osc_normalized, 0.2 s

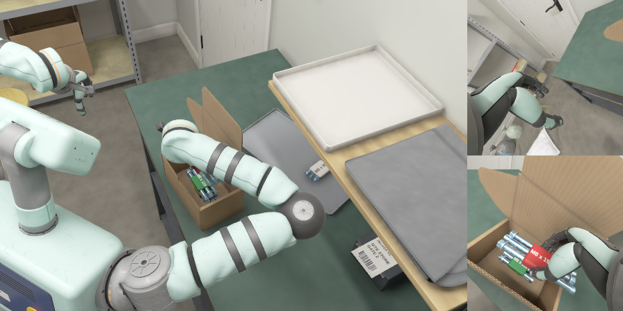R 443 -129 1004, 1 28 -96, 87 -48 -13, 38, tips 14 15 105, 19 65 106, 4 65 105. L 390 163 1123, 0 0 -100, -88 -47 0, 50, tips 13 -8 105, 18 -71 106, 4 -70 105. Base. Camera -125 -520 1856, 57 30 -77, 48 -88 1

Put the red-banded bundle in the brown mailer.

[0.074, 0.075, -0.050, -0.025, -0.135, -0.014, 0.43, 0.000, 0.000, 0.000, 0.000, 0.000, 0.000, 0.000, 0.000, 0.000, 0.000, 0.000, 0.000, 0.000, 0.000, 0.000, -0.23, 0.000, 0.000, 0.000, 0.000, 0.000, 0.000, 0.000, 0.000, 0.000, 0.000, 0.000, 0.000]
